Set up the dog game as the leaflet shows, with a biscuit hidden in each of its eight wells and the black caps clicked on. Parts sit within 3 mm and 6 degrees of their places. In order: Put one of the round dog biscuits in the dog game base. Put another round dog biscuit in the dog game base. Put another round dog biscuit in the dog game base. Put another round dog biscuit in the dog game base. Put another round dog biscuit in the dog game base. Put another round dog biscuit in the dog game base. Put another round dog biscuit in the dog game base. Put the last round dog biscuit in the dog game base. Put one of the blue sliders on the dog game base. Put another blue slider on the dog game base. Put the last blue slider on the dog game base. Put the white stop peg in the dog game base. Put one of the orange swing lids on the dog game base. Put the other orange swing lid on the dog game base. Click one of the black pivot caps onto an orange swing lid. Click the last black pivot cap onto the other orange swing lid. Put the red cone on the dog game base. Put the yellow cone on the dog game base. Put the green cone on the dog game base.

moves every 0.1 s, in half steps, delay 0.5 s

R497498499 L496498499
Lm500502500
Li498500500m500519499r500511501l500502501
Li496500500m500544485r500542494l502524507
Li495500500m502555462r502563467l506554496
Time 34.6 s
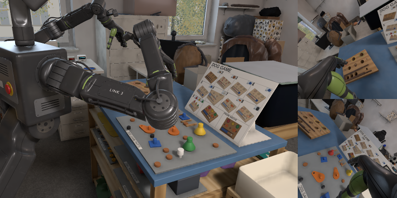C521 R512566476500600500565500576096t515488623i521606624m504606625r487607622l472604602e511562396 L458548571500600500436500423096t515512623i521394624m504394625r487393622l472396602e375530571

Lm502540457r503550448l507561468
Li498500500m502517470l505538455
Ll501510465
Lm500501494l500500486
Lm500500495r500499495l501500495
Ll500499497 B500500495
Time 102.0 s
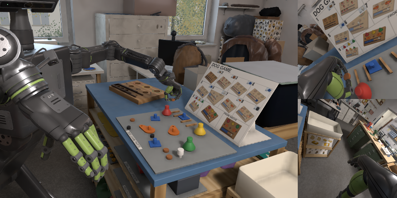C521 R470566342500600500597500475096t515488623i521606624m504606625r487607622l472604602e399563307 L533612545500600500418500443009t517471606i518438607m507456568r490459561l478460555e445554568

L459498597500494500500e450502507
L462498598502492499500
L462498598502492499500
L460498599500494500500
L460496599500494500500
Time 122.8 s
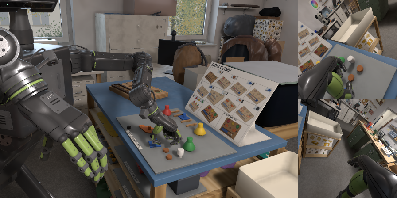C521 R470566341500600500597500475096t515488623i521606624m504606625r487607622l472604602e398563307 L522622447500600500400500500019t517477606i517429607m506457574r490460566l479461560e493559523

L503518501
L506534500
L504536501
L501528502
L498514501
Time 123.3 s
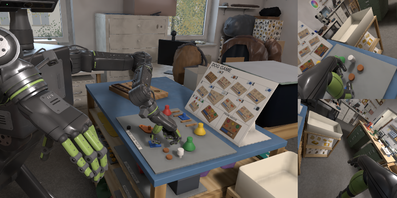C521 R470566341500600500597500475096t515488623i521606624m504606625r487607622l472604602e398563307 L521622447500600500400500500019t517477606i517429607m506457574r490460566l479461560e493559523

hold
hold
Lt500495500i500504501
hold
Li500505500
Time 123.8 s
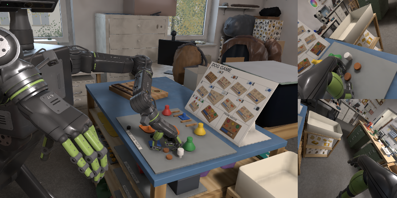C521 R470567341500600500597500475096t515488623i521606624m504606625r487607622l472604602e398563307 L522629447500600500400500500019t517477606i517429607m506457574r490460566l479461560e492563522

L499500503t500498500i500505500
Li500505500
Lt500498500i500505500
Lt500501499i500501499
Lt500500499m500500497r500500498l500500498
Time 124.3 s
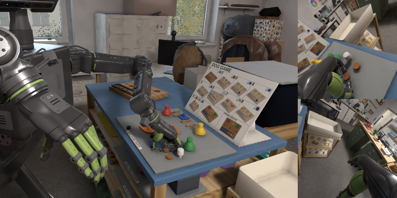C521 R470566341500600500597500475096t515488623i521606624m504606625r487607622l472604602e398563307 L522629447500600500400500500013t517473606i517433608m506457574r490460566l479461560e492563522

Lt500497499i500502499r500500497
Lm500500497l500500497
Lm500500497r500500497
Ll500499498
Lr500499498
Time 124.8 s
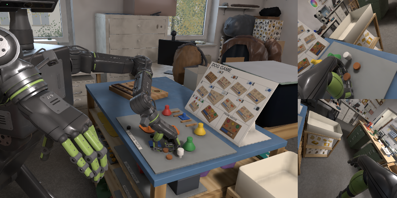C521 R470567341500600500597500475096t515488623i521606624m504606625r487607622l472604602e398563307 L522630447500600500400500500011t517473606i518437607m506457573r490460566l479461559e492564522

L499496503m500500499
L499478503
L500458506
L497438524500498500500e493462525
L494428548500494500500e483458545
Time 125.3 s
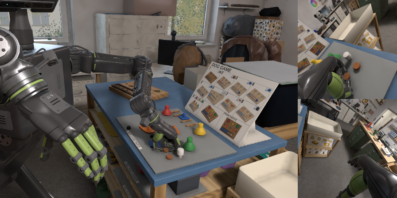C521 R470566341500600500597500475096t515488623i521606624m504606625r487607622l472604602e398563307 L522630447500600500400500500009t517471606i518437607m507457569r490460562l478460556e492564522

L493448578500492500500e467470567
L489478600500490500500e450488583
L487494607500488500500t501499500i501503500l501500499e441494586
L487498607500488500500e435492579
L485500605501488502500
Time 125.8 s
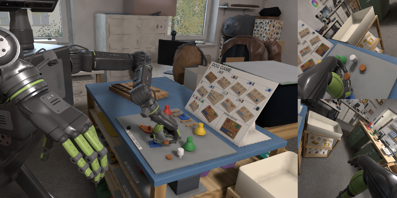C521 R470566341500600500597500475096t515488623i521606624m504606625r487607622l472604602e398562307 L522617452500600500400500498008t517470606i518437607m507457568r490459561l478460556e491557528

L481498607501488502500
L479498605500488500500
L476498604500488500500
L476500604502488499500
L474498605502488499500
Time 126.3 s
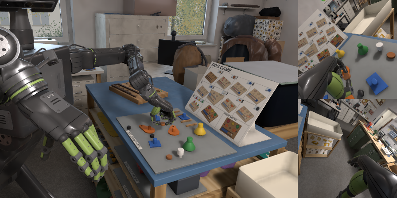C521 R470566341500600500597500475096t515488623i521606624m504606625r487607622l472604602e398563307 L519615480500600500401500487008t518470607i518437608m507457568r490459561l479460555e473554551

L472498603500488500500
L469498602500488500500
L467498601500488500500
L466498599500488500500e397498513
L464498599500488500500e401500506
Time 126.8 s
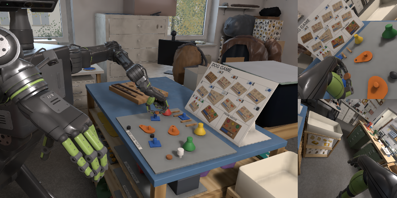C521 R470566341500600500597500475096t515488623i521606624m504606625r487607622l472604602e398563307 L512615509500600500403500476008t518470607i518438608m507457568r490459561l479460555e446554567

L464498599500488500500e405498496
L462498598500488500500e412494492
L459500597500490500500e419496488
L457498595502490499500
L455498596502488499500
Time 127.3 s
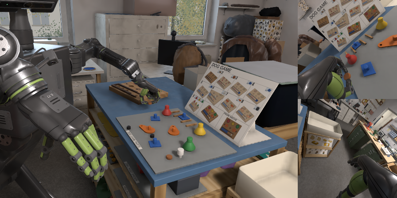C521 R469566342500600500597500475096t515488623i521606624m504606625r487607622l472604602e399563307 L503615537500600500406500465008t518470607i518438608m507457568r490459561l479460555e417553572

L452500595500488500500
L452498593500488500500
L451498591500488500500i500503498e459490482
L449498591500488500500e459494482
L447498590500488500500e465494484
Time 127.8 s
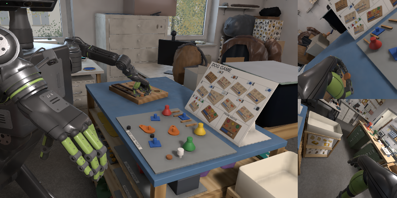C521 R469566342500600500597500475096t515488623i521606624m504606625r487607622l472604602e398562307 L491615564500600500410500455008t518470607i518438608m507457568r490459561l479460555e396550568

L444498589503488501500e472488486
L442500588503488501500e475496487
L441500586500490500500
L444500581500490500500
L450502568500490500500
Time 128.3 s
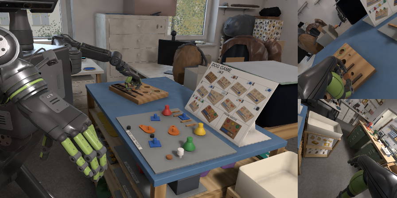C521 R469566342500600500597500475096t515488623i521606624m504606625r487607622l472604602e398563307 L477615590500600500416500446008t518470607i518438607m507457568r490459561l479460555e384547563

L464508547500492500500
L481512525
L494508508
hold
hold
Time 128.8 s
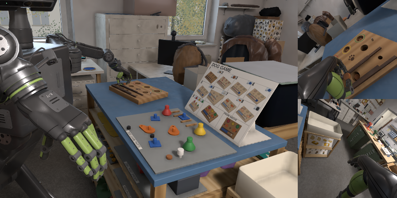C521 R469566342500600500597500475096t515488623i521606624m504606625r487607622l472604602e398562307 L461615613500600500422500438008t518470607i518438607m507457568r490459561l479460555e379547561

hold
hold
hold
L503498497
L505498496
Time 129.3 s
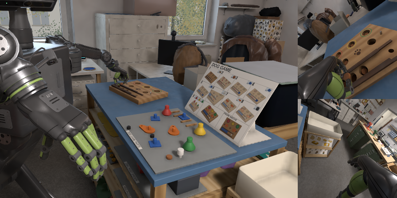C521 R469566342500600500597500475096t515488623i521606624m504606625r487607622l472604602e398562307 L458617616500600500423500436008t518470607i518438607m507457568r490459561l479460555e379549560

hold
L501498497
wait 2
L502504499
L502512499
L504516499
L504514499t499499499i500502500
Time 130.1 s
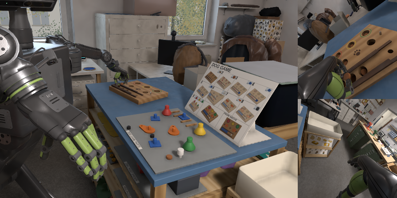C521 R469566342500600500597500475096t515488623i521606624m504606625r487607622l472604602e398562307 L458617616500600500423500436008t518470607i518438607m507457568r490459561l479460555e379549561

L502508499i500501500
Lt500501500i500499500
Lt500503501i500497500
Lt500505500i500496499
Lt499506500i499494499m500500502r500500502l500500502
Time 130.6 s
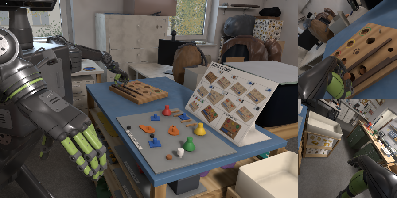C521 R469566342500600500597500475096t515488623i521606624m504606625r487607622l472604602e398562307 L459621616500600500423500436008t518470607i518438607m507457568r490459561l479460555e380550561

Lt499502500i499496500m500500504
Lm500500504r500500502
Lt500499500m500500503r500500502l500500502
Lm500500502r500500502
Lr500500502
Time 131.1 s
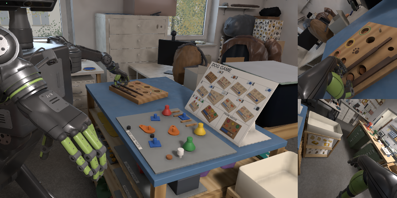C521 R469566342500600500597500475096t515488623i521606624m504606625r487607622l472604602e398562307 L459621616500600500423500436015t517475607i518433607m507457569r490459561l479460555e380550561

Ll500501501
Lr500501501
L501496497t500502499i500498500
L503488491500502500500l501501501
L509478481500508500500
L516480457500518500500
L525488433500530500500
L530494421500536500500e489506493
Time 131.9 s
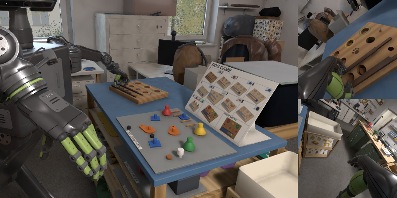C521 R469566342500600500597500475096t515488623i521606624m504606625r487607622l472604602e398562307 L459621616500600500423500436016t517475607i517431608m507457574r490460566l478461559e380550561

Re504504501 L531498419500536500500e492510494
L529498418500536500500e492508496
L531498419500538500500e503506501
L531500419500538500500
L531498419498538501500
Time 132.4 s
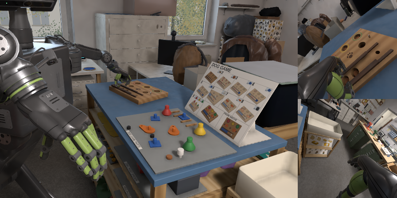C521 R469566342500600500597500475096t515488623i521606624m504606625r487607622l472604602e399563307 L463617605500600500413500450019t517477606i517429608m507457574r490460566l479461560e377549559

L531498419498536501500
L533500418500536500500
L531498419500538500500
L529498420498538501500e526512515
L531498419498536501500e528512516
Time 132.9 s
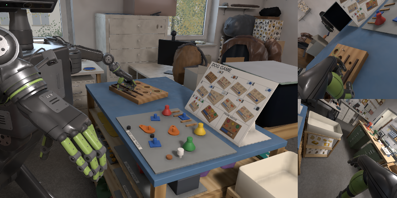C521 R469566342500600500597500475096t515488623i521606624m504606625r487607622l472604602e399563307 L471617583500600501401500484019t517477606i517429608m507457574r490460566l479461560e378550560

L531500419500536500500e537508518
L531500417500536500500
L529500418500536500500
L529498420498538501500
L529498420498538501500
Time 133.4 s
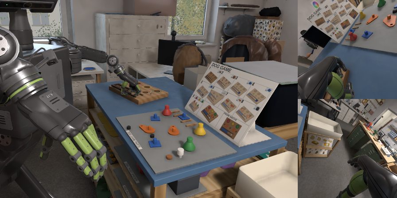C521 R469566342500600500597500475096t515488623i521606624m504606625r487607622l472604602e398563307 L479617561500600500402500519019t517477606i517429608m507457574r490460566l479461560e385552564

L532498421499536498500
L531500419500536500500
L529500420500536500500e579508511
L529498420500538500500e581512506
L529498420500538500500
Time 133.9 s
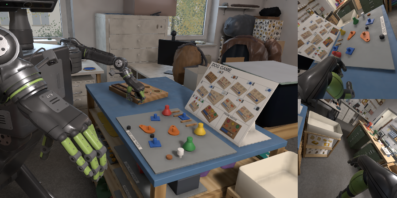C521 R469566342500600500597500475096t515488623i521606624m504606625r487607622l472604602e398563307 L488617538500600500415500552019t517477606i517429608m507457574r490460566l479461560e399553569

L529498420497536499500
L529500420498536501500
L529498420500536500500
L529498420499536498500
L527498420499536498500
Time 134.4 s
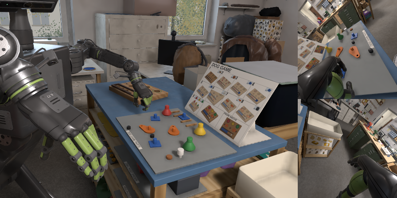C521 R469566342500600500597500475096t515488623i521606624m504606625r487607622l472604602e398562307 L496617516500600501438499579019t517477606i517429608m507457574r490460566l479461560e422554572

L527498420500536500500
L529498420500538500500
L529498420498538501500
L527498420497536499500
L527496420499536498500e580500435
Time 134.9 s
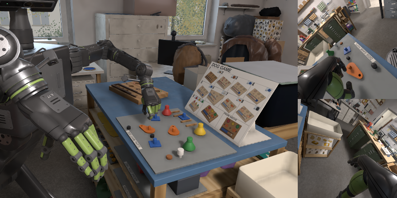C521 R470566341500600500597500475096t515488623i521606624m504606625r487607622l472604602e398562307 L505618494500600500469500595019t517477606i517429608m507457574r490460566l479461560e449553566

L525496421500536500500e579496425
L527496420500536500500
L528498422499536498500
L528498422497536499500
L528498422497536499500
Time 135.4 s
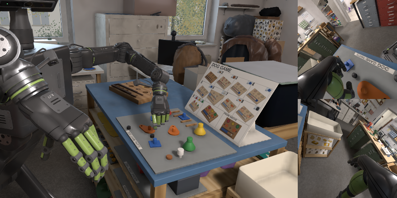C521 R470566341500600500597500475096t515488623i521606624m504606625r487607622l472604602e398562307 L513618472500600500504500600019t517477606i517429608m507457574r490460566l479461560e474554550

L525502425500536500500
L522504430500532500500e536508401
L516512451499522498500
L507520477499512498500
L501518496
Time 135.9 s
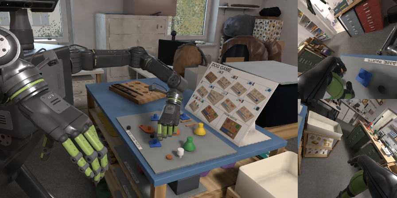C521 R470566341500600500597500475096t515488623i521606624m504606625r487607622l472604602e398563307 L521618449500600500539500592019t517477606i517429608m507457574r490460566l479461560e491556526

hold
hold
hold
hold
hold
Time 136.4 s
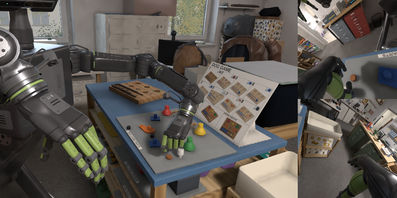C521 R470567341500600500597500475096t515488623i521606624m504606625r487607622l472604602e398562307 L526621436499600500558500582019t517477606i517429608m507457574r490460566l479461560e497559510

hold
L496498508
hold
hold
L498498501
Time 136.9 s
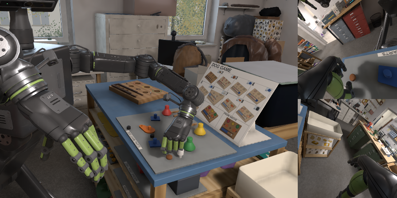C521 R470566341500600500597500475096t515488623i521606624m504606625r487607622l472604602e398562307 L526622436500600500558500582019t517477606i517429608m507457574r490460566l479461560e497559510

hold
L498500501
L497510499
L496520499
L496528499
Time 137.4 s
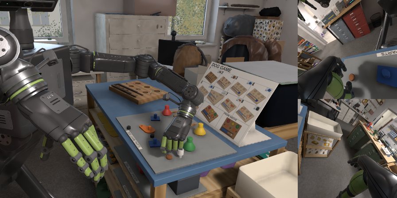C521 R470566341500600500597500475096t515488623i521606624m504606625r487607622l472604602e398562307 L526622436500600500558500582019t517477606i517429608m507457574r490460566l479461560e497559510

L497530499
L498524501
L499512503
L499504503
hold
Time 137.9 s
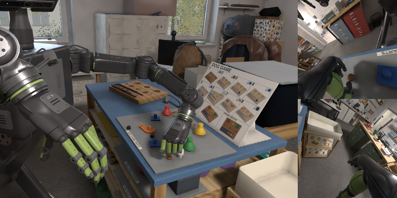C521 R470566341500600500597500475096t515488623i521606624m504606625r487607622l472604602e398562307 L525626436500600500558500582019t517477606i517429608m507457574r490460566l479461560e497562509

Lt500498500i500502500
Lt500496500i500505500
hold
Lt500497500i500505500
Lt500498500i500505500
Lt500498500i500505500
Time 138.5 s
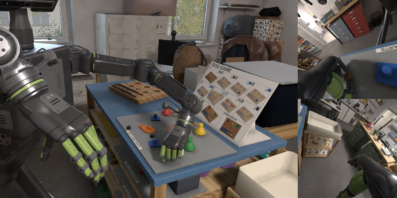C521 R470566341500600500597500475096t515488623i521606624m504606625r487607622l472604602e398562307 L525630435500600500558500582019t517477606i517429608m507457574r490460566l479461560e497564509

Lt500500501i500501500
Lt500500499i500501499m500500499r500499499l500499499
Lt500499499m500500497r500500498l500500498
Lt501497499i501503499r500500497l500500497
Lm500500497r500500497l500500497
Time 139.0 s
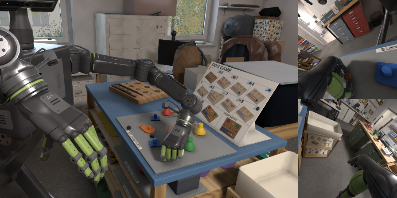C521 R470566341500600500597500475096t515488623i521606624m504606625r487607622l472604602e398562307 L525630435500600500558500582011t517473606i518437608m507457574r490460566l479461560e497564509

Lm500500497
Lr500499498l500499499
Li500503499l500499499
L499484503
L499466503e500480506
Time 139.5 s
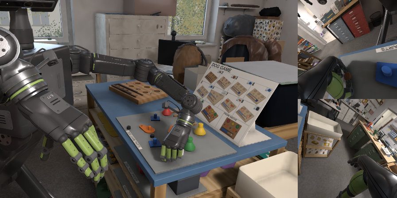C521 R470566341500600500597500475096t515488623i521606624m504606625r487607622l472604602e398562307 L525630435500600500558500582010t518471606i518437608m507457571r490460563l479461557e497564509

L495444518500496500500e498466526
L492430540500488500500e490458554
L487442567500480500500
L485468591500472500500
L482490604500468500500
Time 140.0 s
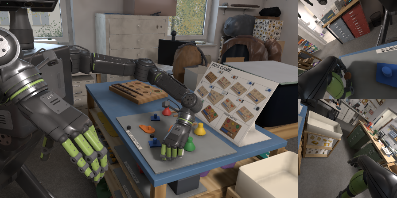C521 R470567341500600500597500475096t515488623i521606624m504606625r487607622l472604602e398562307 L525626435500600500557500582009t518471606i518437608m507457568r490459561l478460555e497562509

L483498606500468500500e441490600
L482498604501468502500e438490589
L482498602501468502500e430494585
L482500604500468500500e424498578
L482498604500468500500e420498571
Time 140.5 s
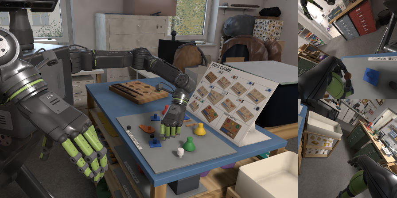C521 R470566341500600500597500475096t515488623i521606624m504606625r487607622l472604602e398563307 L522615455501600500539500592008t518471606i518438608m507457568r490459561l478460555e488555532

L482498604500468500500
L482498604501466502500
L482498604501468502500
L482498602500468500500
L482498602500468500500
